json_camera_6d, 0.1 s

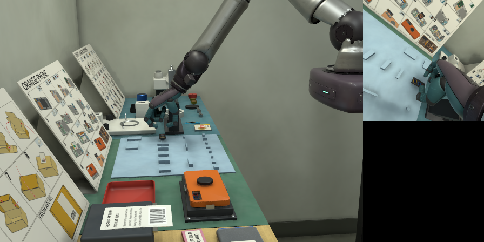R -61 25 1357, 3 97 26, -100 4 -4, 14, tips 17 26 106, 17 67 108, 6 43 75, -10 40 66, -22 39 59. Base. Camera 406, -2 -97 -25
{"arm": {"position": [-0.061, 0.025, 1.357], "rotation": [0.049, 0.254, -0.966, -0.998, 0.040, -0.040], "gripper": 0.014, "thumb": [0.017, 0.026, 0.106], "index": [0.017, 0.067, 0.108], "middle": [0.006, 0.043, 0.075], "ring": [-0.010, 0.040, 0.066], "little": [-0.022, 0.039, 0.059]}, "base": [0.000, 0.000, 0.000]}

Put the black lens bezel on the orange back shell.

{"arm": {"position": [-0.063, 0.036, 1.364], "rotation": [0.057, 0.251, -0.966, -0.998, 0.032, -0.051], "gripper": 0.014, "thumb": [0.017, 0.026, 0.106], "index": [0.017, 0.067, 0.108], "middle": [0.006, 0.043, 0.075], "ring": [-0.010, 0.040, 0.067], "little": [-0.021, 0.039, 0.059]}, "base": [0.000, 0.000, 0.000]}
